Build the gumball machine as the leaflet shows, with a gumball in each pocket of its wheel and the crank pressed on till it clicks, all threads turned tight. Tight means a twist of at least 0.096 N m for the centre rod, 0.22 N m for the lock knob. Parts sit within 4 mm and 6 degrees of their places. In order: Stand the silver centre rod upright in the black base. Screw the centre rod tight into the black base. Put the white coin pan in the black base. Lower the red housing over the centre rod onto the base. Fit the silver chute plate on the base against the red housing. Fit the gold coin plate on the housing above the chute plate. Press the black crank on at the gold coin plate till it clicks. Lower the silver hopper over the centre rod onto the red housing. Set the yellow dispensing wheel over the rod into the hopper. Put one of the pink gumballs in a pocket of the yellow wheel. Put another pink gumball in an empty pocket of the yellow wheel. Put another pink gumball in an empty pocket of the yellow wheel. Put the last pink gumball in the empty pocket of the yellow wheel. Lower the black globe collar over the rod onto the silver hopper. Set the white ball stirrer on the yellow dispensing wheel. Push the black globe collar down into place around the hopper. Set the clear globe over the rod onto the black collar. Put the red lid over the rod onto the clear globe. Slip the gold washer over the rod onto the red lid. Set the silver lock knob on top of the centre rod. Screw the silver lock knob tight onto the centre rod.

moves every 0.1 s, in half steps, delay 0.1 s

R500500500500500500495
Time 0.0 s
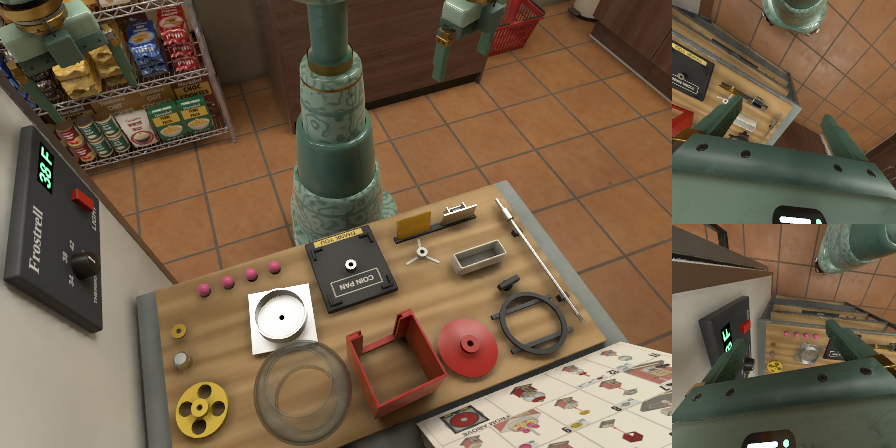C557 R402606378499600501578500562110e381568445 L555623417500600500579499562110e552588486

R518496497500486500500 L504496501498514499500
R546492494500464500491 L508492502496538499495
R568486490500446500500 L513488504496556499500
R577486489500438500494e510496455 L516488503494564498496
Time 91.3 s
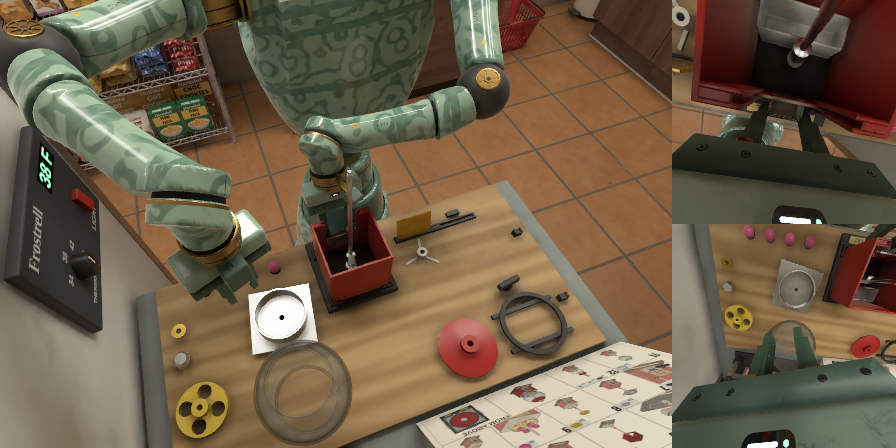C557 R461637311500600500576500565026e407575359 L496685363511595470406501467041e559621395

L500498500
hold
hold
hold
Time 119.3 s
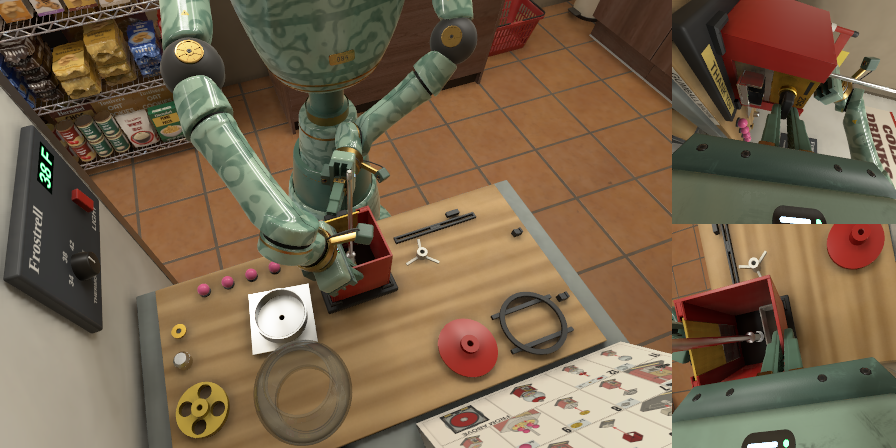C557 R503672334544589514533499406004e442596382 L493672365478500402499400501011e555626441

hold
hold
R501504504 L503498490
R502504501 L501498498
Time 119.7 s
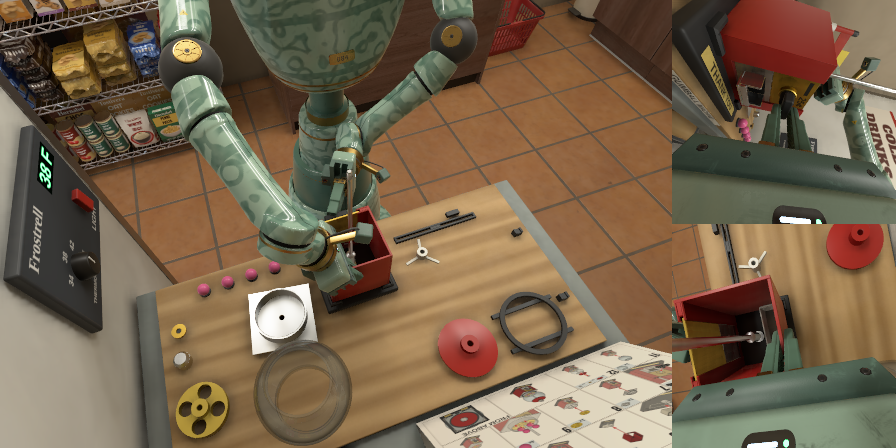C557 R503672333544589515533499406004e443596383 L493672365478500402499400501011e555626441

R502502501 L499498502
L499498504
hold
hold
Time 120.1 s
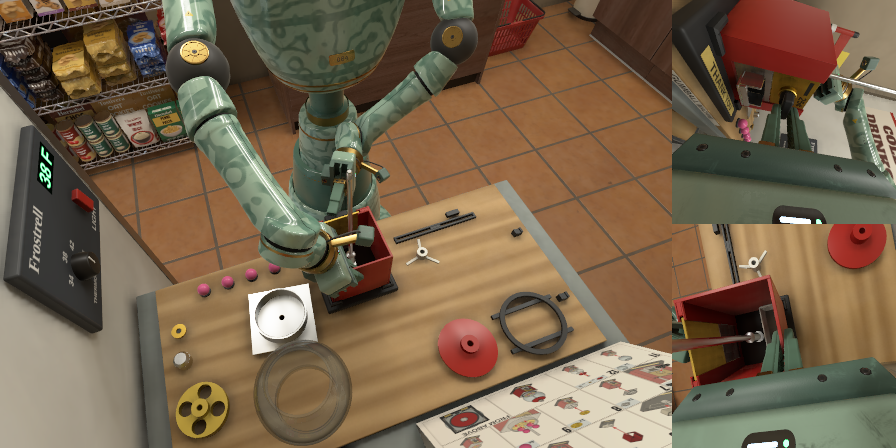C557 R503672333544589516534500406004e445597383 L493672365479500402499400500011e555626441

hold
R500500500498500499522 L499498504498500499513
hold
L499500502500500500500
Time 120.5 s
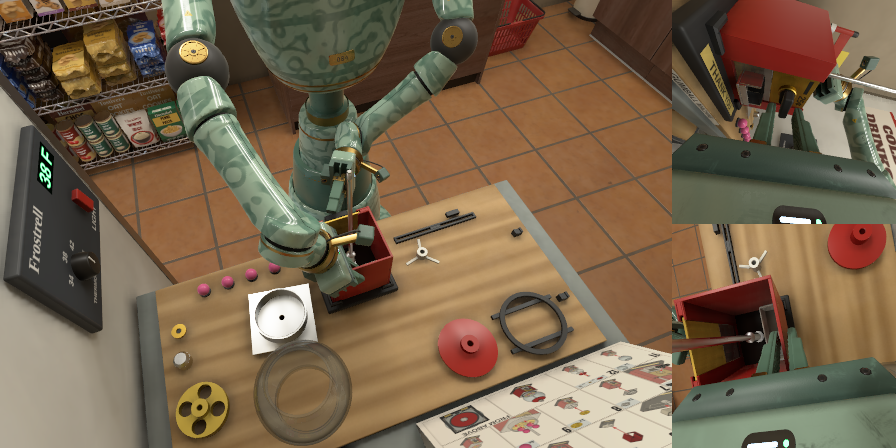C557 R504672333544589515534499406026e444597383 L493672366479500402499400501024e555626441

hold
R494482498 L510498514501500498500
R485452495 L530494537502500494500e546492502
R469430492497494501503 L548486547507502479500e575474497
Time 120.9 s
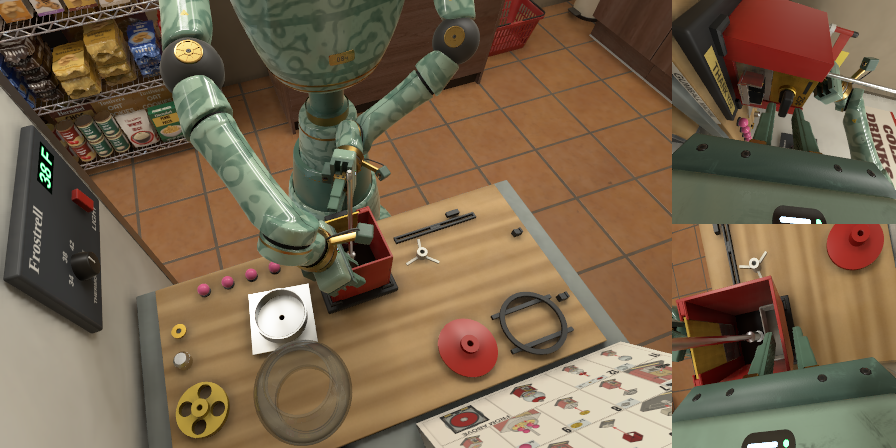C557 R502668333544589515534499406026e440594381 L495672369479501402497400500024e559626441

R453426489491484503500 L559476540513504458500e587448484
R440448485481466507510 L563468525518506443500e586426473
R425488480470444509500 L564464510521510435500e576408466
R421522479463430511509 L565466502523512436500e567406473
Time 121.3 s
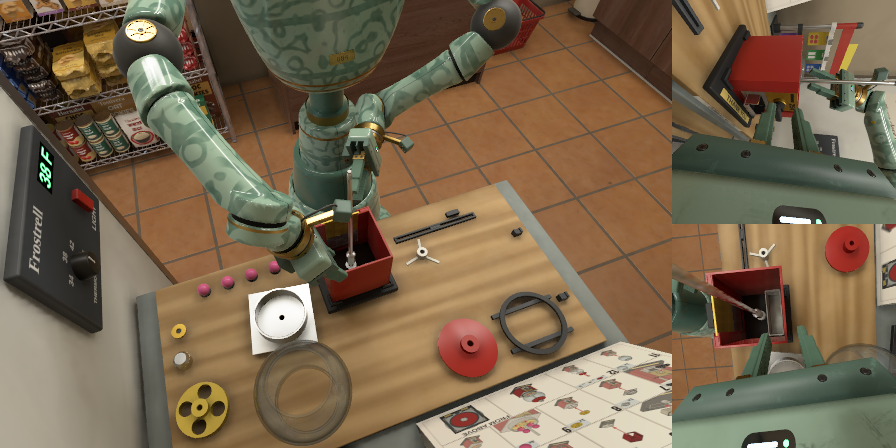C557 R490658330537592512555489417037e429587379 L508666375478520405462408489024e576612437

R421536479460422512500 L566466496522516438500e567410488
R430542484462420515508 L567466494522520440500e561408494
R437544486463420516500 L566466492523524440500e555406499
R445544489465422516508 L566466490523526442500e547406503
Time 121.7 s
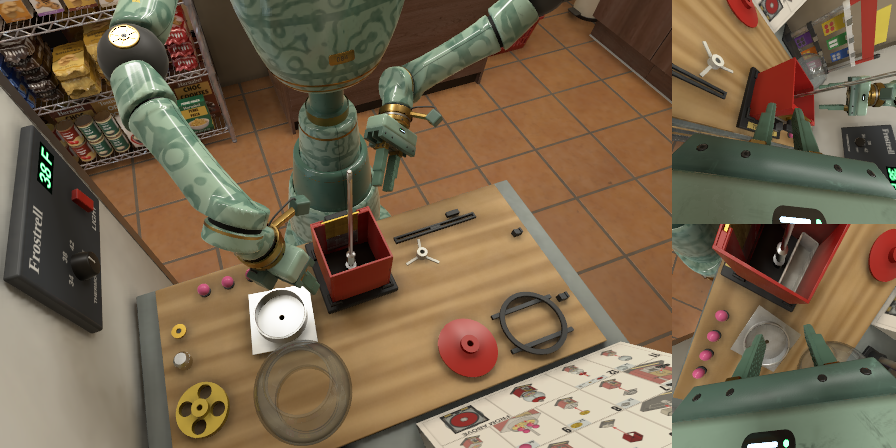C557 R475666326523597503591479465054e423589380 L521659374481545413425435484024e589593435

R454546494467420517500 L567466488524530445500e542404507
R463542497469420517508 L567468488523532447500e531404508
R473540504471418518500 L567466488525536447500e522398509
R482536509472418521509 L567466488525538449500e508402507
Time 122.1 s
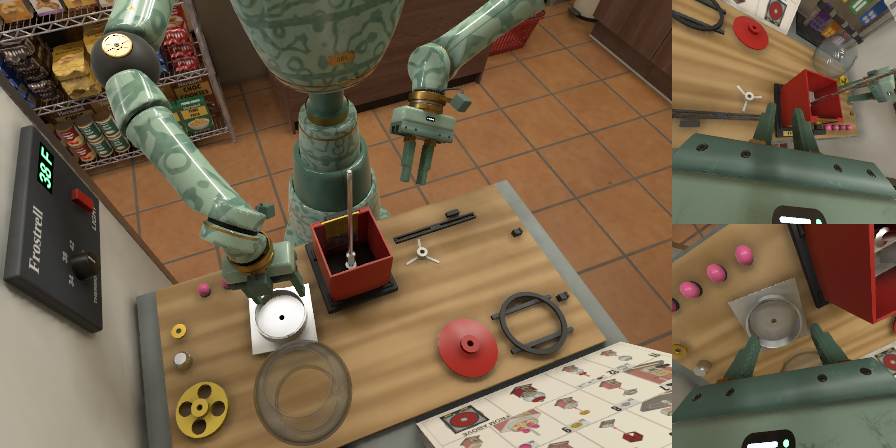C557 R467677325511599491594492533079e419593382 L537651371484568428403476498024e596573436

R490532511472418521500 L567464488525542454500e499398508
R498522514474420523508 L558470489523538461500e488406505
R501512515475420526500 L545476491517528472500e483430501
R505502512475418526508 L527484494510518482500e485456500
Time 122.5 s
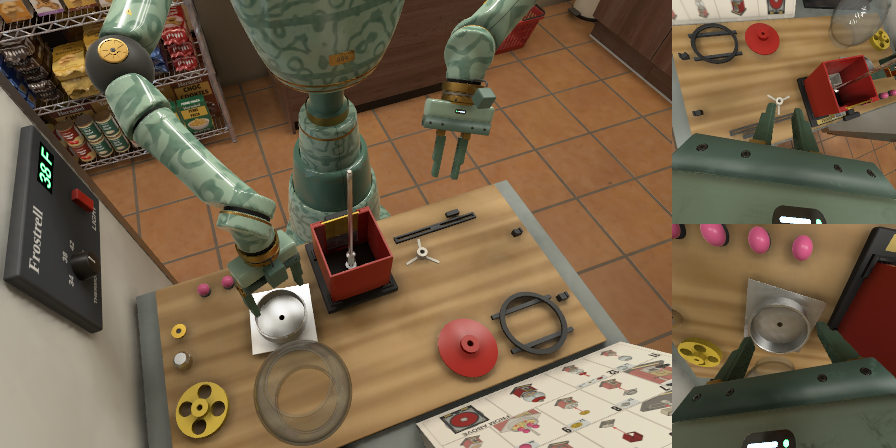C557 R466681327505598478565513575087e416594383 L547646369487580442402497518024e595555438

R501496509477420526500 L511492499505508491500e494480500
R498492506478422529508
R493490502478422531500
R491492501479422533506
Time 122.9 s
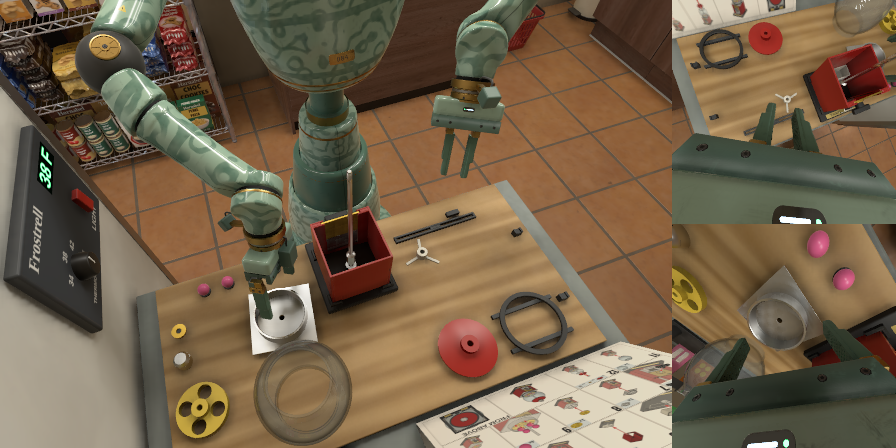C557 R466680328502593465509535593103e412592383 L548645368488582444402500522024e594553437

R489492501478424535500
R488496498478424535500e487488500
R488500498478424537500e490486499
R490504497477424539500
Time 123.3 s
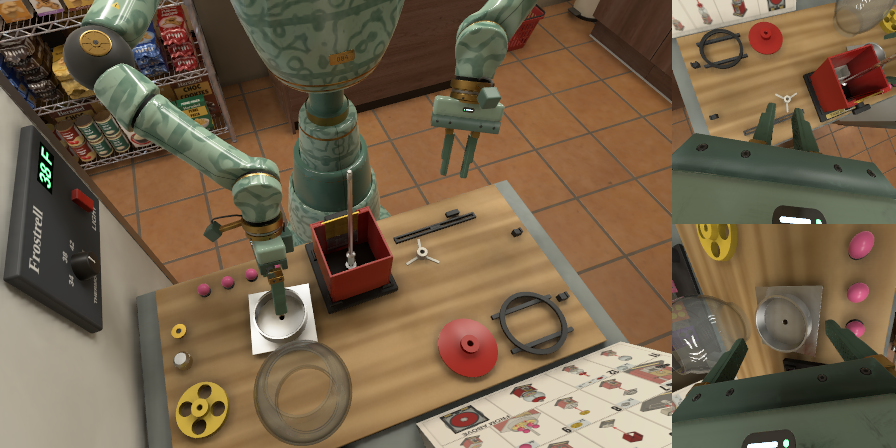C557 R463679328502586449443543570109e409590383 L548645368488582444402500521024e594553437

R493504496476426541500
R496504494474428542500
R500504494473430544500
R504504493473430546500
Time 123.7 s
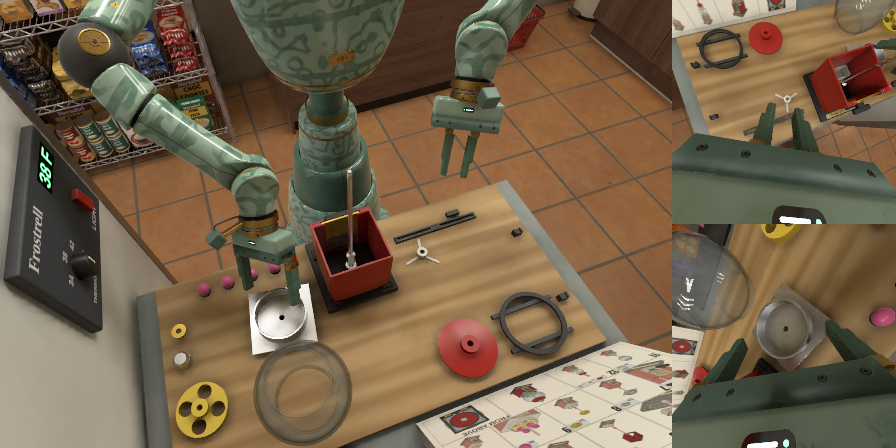C557 R463680327506578438409530529109e409590383 L548645368488582444402500521024e594553437

R512504489475434546500
R512504489477444539500e508510501
R511502493483460528500e504512501
R505502497488478517500
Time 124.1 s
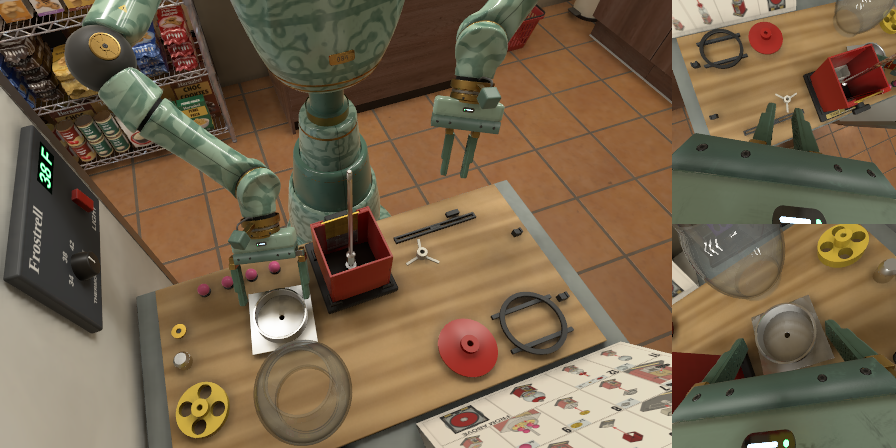C557 R465681325512570430401503487109e410591383 L548645368488582444402500521024e594553437

R503500499496490507500
R500500500499498502500
hold
hold
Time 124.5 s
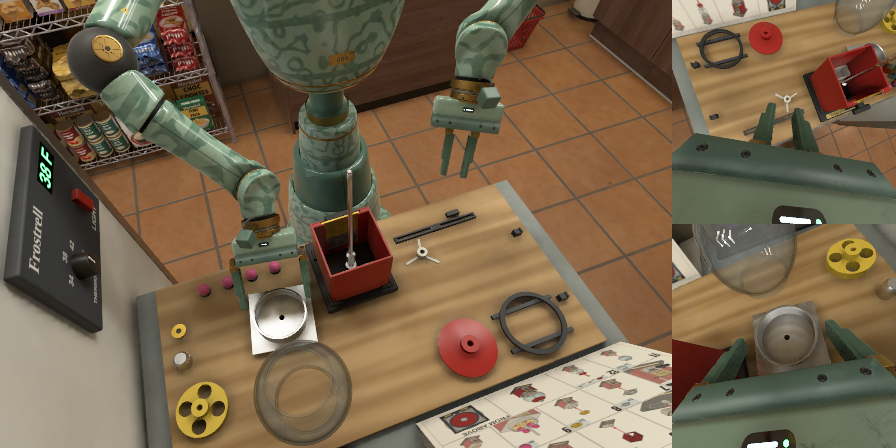C557 R466681324512569429402499483109e411592383 L548645368488582444402500521024e594553438

hold
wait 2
R501522490
R505544478499498502500
R507548479
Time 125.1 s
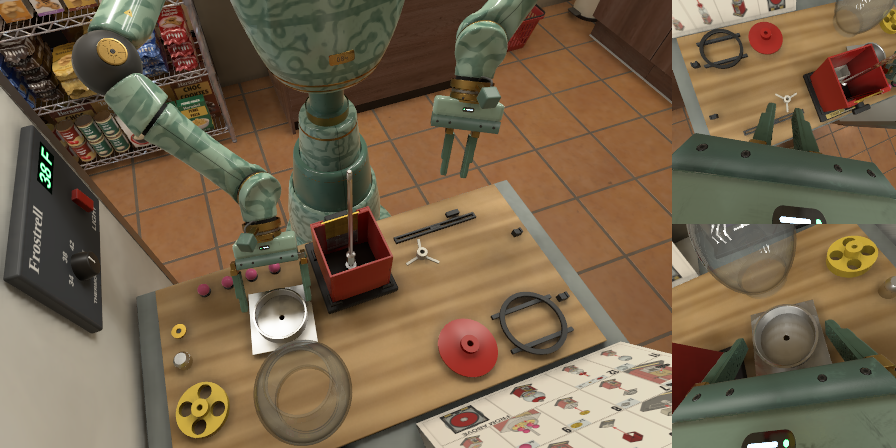C557 R466686322512569429402499482109e414595383 L548645369488582444402500521024e594553438

R505536485
R500520494
hold
hold
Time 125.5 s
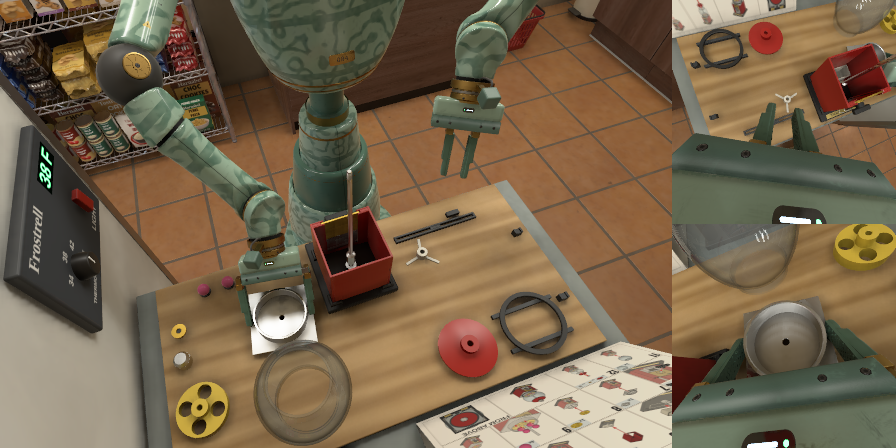C557 R466691320512569429402499482109e417599384 L548645368488582444402500521024e594553437

R500498500498500499460
R500498500498500499460
R500500500500500500460
R500500500500500500490
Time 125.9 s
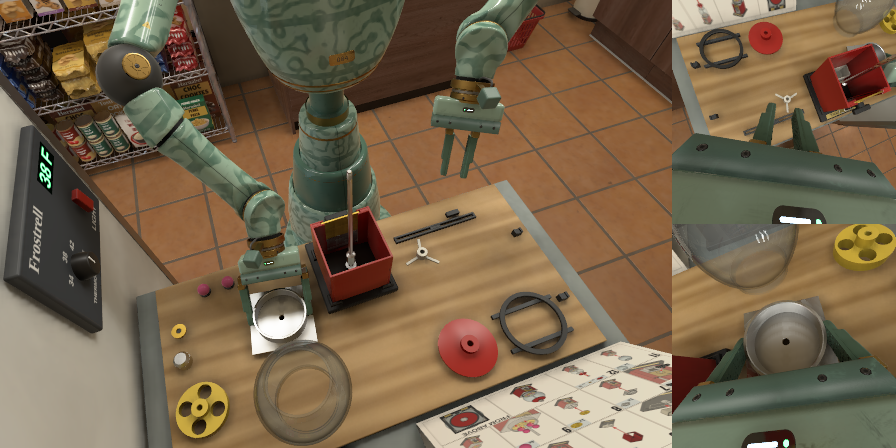C557 R466691320512569429402499482101e417599384 L548645369488582444402500521024e594553437

R499500502500500500490
R499500502500500500490
hold
hold
hold
